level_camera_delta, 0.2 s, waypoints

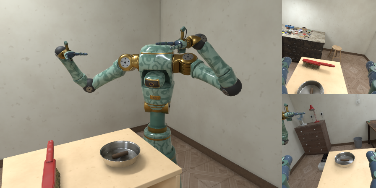R -308 89 1030, 68 7 -73, -73 17 -66, 83, tips 0 -49 96, 0 49 97. L 91 35 841, -88 7 -46, -47 -13 87, 83, tips 0 50 96, 0 -49 97. Camera 449, 0 26 97, 100 1 0

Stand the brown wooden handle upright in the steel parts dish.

R500500500 L500500499t500499500i500501500
